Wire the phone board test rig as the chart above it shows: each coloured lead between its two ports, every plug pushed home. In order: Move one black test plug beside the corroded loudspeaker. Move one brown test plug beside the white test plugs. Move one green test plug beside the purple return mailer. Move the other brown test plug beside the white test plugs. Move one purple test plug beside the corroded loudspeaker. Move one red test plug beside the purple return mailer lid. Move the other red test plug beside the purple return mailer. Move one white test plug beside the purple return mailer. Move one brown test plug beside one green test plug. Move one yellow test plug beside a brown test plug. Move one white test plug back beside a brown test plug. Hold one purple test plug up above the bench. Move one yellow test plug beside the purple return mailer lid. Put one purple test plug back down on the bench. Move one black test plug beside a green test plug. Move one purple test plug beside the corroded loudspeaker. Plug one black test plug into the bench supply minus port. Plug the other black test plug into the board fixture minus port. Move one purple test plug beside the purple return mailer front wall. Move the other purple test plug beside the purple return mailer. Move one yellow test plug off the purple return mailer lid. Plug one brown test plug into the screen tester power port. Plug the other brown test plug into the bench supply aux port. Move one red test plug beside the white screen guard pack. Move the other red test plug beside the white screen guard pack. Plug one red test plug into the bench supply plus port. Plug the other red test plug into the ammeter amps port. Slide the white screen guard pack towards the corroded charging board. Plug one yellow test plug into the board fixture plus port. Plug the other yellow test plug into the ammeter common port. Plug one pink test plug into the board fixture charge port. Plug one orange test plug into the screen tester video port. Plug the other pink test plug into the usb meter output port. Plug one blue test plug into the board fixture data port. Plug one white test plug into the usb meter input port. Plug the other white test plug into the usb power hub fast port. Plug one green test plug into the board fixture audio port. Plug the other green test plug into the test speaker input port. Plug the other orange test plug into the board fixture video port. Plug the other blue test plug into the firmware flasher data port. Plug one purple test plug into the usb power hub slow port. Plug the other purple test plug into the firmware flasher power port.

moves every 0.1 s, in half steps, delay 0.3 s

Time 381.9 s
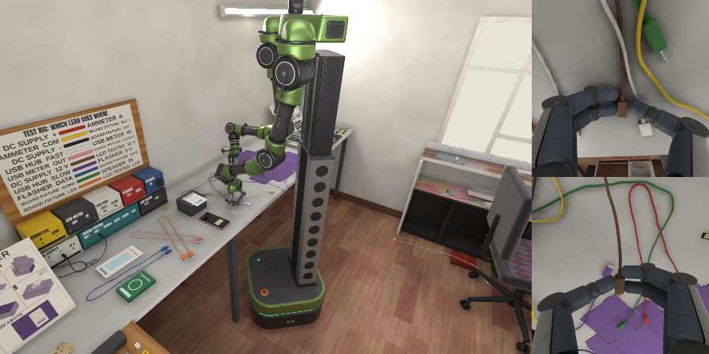C530 R452717648485599504461490591006t500487627i512510629m488510630e527643620 L462743583502600493574503568011t500518627i512489630m488490631e509643533

Li500504501
Lt500501502i500501500m500503499
Lt500498500i500501499m500505498
Lt500495498i500503497m500508496
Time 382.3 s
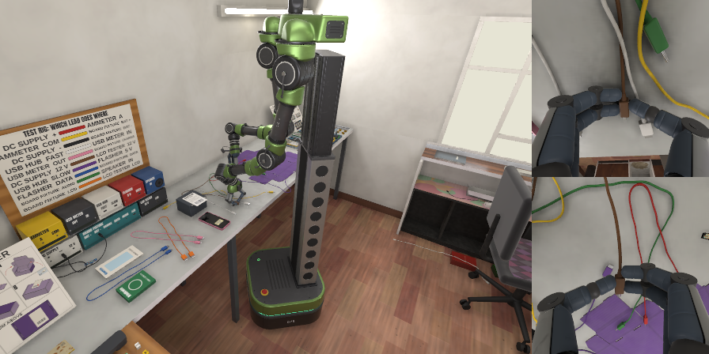C530 R452717648485599504461490591006t500487627i512510629m488510630e527643620 L462743583502600493574503568009t500519627i512493630m488493631e509643533

Lt500494499i500504498
Lt500495499
hold
hold
